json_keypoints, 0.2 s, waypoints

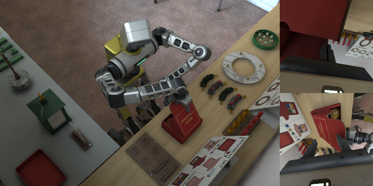R 456 -33 1100, 14 17 -98, -99 -1 -14, 64. L 445 66 952, 96 1 -27, -1 100 0, 2. Base. Camera 795 -673 2299, -39 38 -84, 70 71 -1
{"right": {"points": [439.4, -53.7, 1217.4, 497.4, -32.6, 1106.3, 414.4, -33.1, 1094.5]}, "left": {"points": [329.4, 65.2, 984.1, 445.0, 77.4, 952.3, 445.2, 55.1, 952.2]}, "base": [0.0, 0.0, 0.000]}

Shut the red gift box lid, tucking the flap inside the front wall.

{"right": {"points": [421.5, -51.8, 1188.9, 478.8, -30.5, 1077.5, 395.6, -31.2, 1066.1]}, "left": {"points": [329.9, 65.0, 984.0, 445.3, 76.4, 951.6, 445.6, 56.1, 951.6]}}
